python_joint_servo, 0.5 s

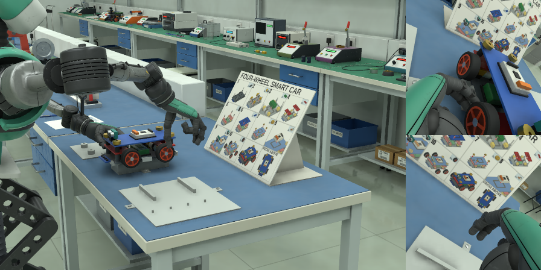R joints -40 113 47 125 66 -58 65, 498 -232 139, 0 0 -100, 100 -1 0, 66, tips 15 6 124, 24 87 125, 6 87 125, -10 40 66, -21 39 59. L joints 38 78 -67 128 141 0 3, 401 86 57, -5 -95 -32, -98 -1 18, 49, tips 13 -11 124, 24 -76 125, 6 -75 125, -10 -43 56, -22 -42 51. Torso joints 214. Base. Camera -130 -1623 583, 43 86 -27, 89 -45 -1
right.servo_j([-0.704, 1.970, 0.825, 2.190, 1.144, -1.010, 1.141])
right.gripper.move(0.066)
right.move_thumb(0.015, 0.006, 0.124)
right.move_index(0.024, 0.087, 0.125)
right.move_middle(0.006, 0.087, 0.125)
right.move_ring(-0.010, 0.040, 0.066)
right.move_little(-0.021, 0.039, 0.059)
left.servo_j([0.660, 1.368, -1.162, 2.239, 2.454, 0.004, 0.058])
left.gripper.move(0.049)
left.move_thumb(0.013, -0.011, 0.124)
left.move_index(0.024, -0.076, 0.125)
left.move_middle(0.006, -0.075, 0.125)
left.move_ring(-0.010, -0.043, 0.056)
left.move_little(-0.022, -0.042, 0.051)
torso.move(0.214)
base.move(0.000, 0.000, 0.000)

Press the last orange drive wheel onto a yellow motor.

right.servo_j([-0.705, 1.971, 0.826, 2.190, 1.142, -1.010, 1.144])
right.move_index(0.024, 0.088, 0.125)
right.move_middle(0.007, 0.087, 0.125)
left.servo_j([0.616, 1.367, -1.122, 2.237, 2.448, -0.001, 0.056])
left.gripper.move(0.035)
left.move_thumb(0.018, -0.052, 0.112)
left.move_index(0.022, -0.056, 0.121)
left.move_middle(0.006, -0.057, 0.119)
left.move_little(-0.021, -0.042, 0.051)
base.move(0.000, 0.001, 0.002)
